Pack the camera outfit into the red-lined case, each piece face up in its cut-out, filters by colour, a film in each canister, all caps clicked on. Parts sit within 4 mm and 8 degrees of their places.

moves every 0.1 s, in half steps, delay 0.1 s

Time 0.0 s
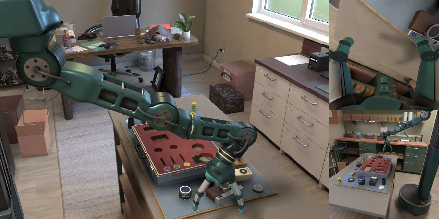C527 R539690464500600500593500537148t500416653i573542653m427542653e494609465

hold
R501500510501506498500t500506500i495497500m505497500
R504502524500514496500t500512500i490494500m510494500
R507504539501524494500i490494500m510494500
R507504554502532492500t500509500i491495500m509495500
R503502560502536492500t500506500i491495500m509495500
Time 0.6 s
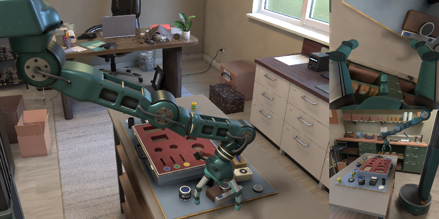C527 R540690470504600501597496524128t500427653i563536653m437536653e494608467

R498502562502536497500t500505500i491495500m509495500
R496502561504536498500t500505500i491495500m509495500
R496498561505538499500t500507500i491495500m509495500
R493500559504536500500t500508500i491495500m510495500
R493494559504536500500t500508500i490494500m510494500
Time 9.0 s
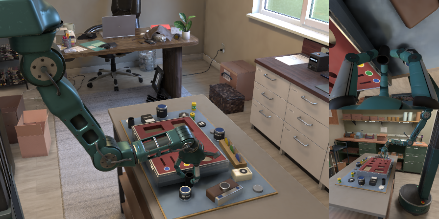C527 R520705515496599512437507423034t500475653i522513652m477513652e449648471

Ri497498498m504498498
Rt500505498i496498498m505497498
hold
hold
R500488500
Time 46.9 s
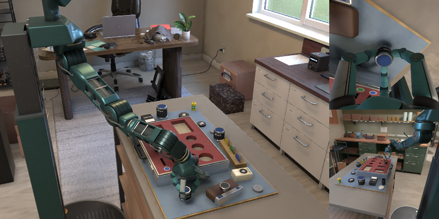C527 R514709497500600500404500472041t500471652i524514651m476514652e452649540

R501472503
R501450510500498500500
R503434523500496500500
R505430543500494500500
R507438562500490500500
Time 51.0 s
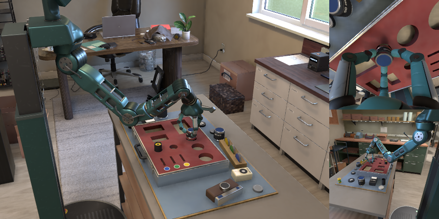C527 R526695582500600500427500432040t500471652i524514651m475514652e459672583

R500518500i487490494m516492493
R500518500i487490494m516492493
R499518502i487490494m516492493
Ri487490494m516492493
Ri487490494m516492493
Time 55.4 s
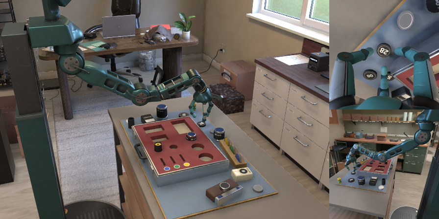C527 R545706637500600500420500440058t500463652i533519652m468519652e468662612

R498504499500500500500
R500500500
hold
hold
hold
R500510500
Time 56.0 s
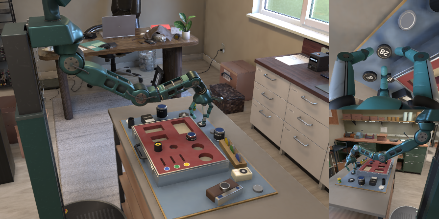C527 R545707637500600500420500440058t500463652i533519652m468519652e467662612

R499522497
R499528497500502500500
R500524500
R500520500
R500516500
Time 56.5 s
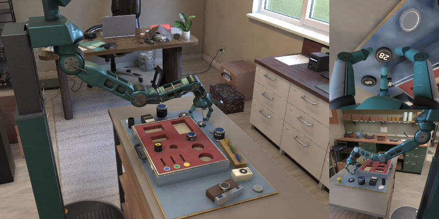C527 R545713637500600500420500441058t500463652i533519652m468519652e467663612

R500508500
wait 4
Rt500504500i497498500m504498500
hold
Rt500504500
Rt500504500i497498500m504498500
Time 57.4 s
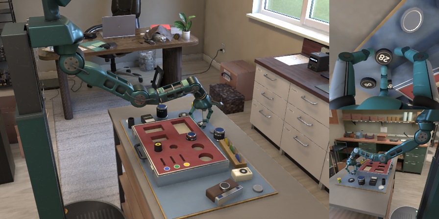C527 R545714637500600500420500441053t500465652i531518652m470517652e466664612

Rt500504500m504498500
Rt500504500i497498500
Ri497498500
Rt500501500i500500501
Rt500503499i496498499m506497498
Rt500505498i495497498m507496497
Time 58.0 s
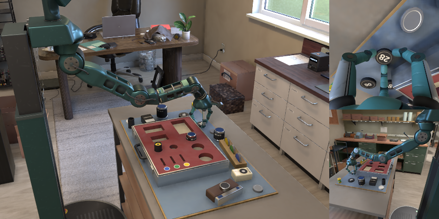C527 R545714637500600500420500441045t500470652i527516652m474515652e466664612

Rt500506499i494496498m508496498
hold
Rt500505499
hold
Ri496497499
R500494500i496498499m506497498
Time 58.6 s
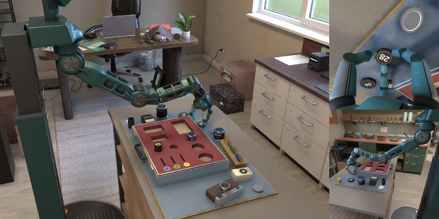C527 R545714637500600500420500441042t500471653i526515652m475514652e466664612

R498480499t500504498
R498456496m505497498
R496432488i497498499
R490420470t500505499i496497499m506496498
R482422452500502500500
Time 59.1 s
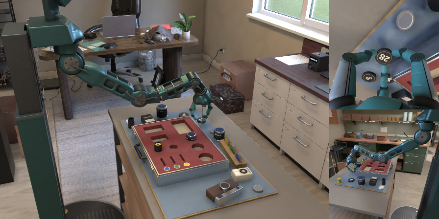C527 R544705635500600500420500440042t500471652i526515652m475515652e467663612

R476436432
R468456413499502502500t500505498i495497498
R463476403499504502500
R461488399
R460496396501504503500
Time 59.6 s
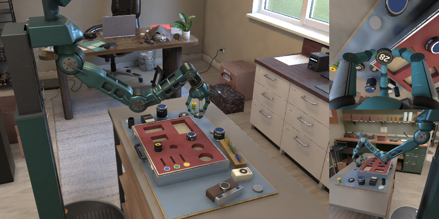C527 R537690616501600500418501442042t500471652i526515652m475515652e466667602

R461498395
R466500402500504500500
R468504413
R475508433499502502500
R484508457
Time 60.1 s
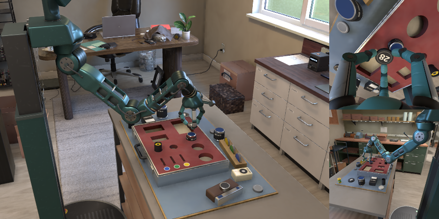C527 R527690589501600501417501445042t500471652i526515652m475515652e460672588

R492506479
hold
R498502499
R500500500
hold
hold
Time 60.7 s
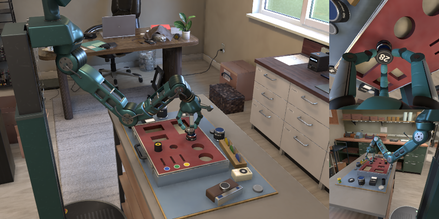C527 R525692583500600500416500445042t500471652i526515652m475515652e458674585

Rm507495498
hold
hold
R503504499
R507508497
R508510498
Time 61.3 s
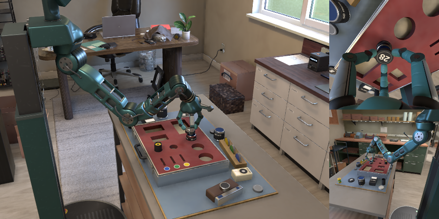C527 R525692583500600500416500445042t500471652i526515652m475514653e458673585

R508508498
R505508499
R501506498
R498508499
R499512502
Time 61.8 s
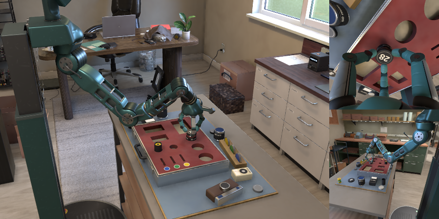C527 R527695582500600500416500445042t500471652i526515652m475514653e458674584

R499512502
R500508500
R500504500
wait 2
R500500500t500503499i498499499m503498498
R500496500t500501500i499500500m500500501
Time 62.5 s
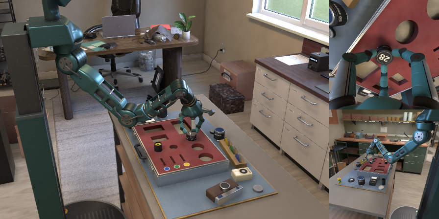C527 R527696583500600500416500445042t500471652i526515652m475514653e458674585

R500484500t500499500i501500500m499501500
R500472500t500498500i501501500m499501500
R500478500t500497500i502501500m499501500
Rt500497500i503502500m498501500
Rm496502500
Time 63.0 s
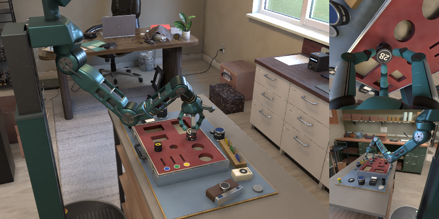C527 R526692583500600500416500445047t500468652i528516652m473515653e459673584

Rt500498500
Rt500503500i498499500m504498499
R500502500t500505500i497498500
hold
R499504502t500505500i497498500m504498500
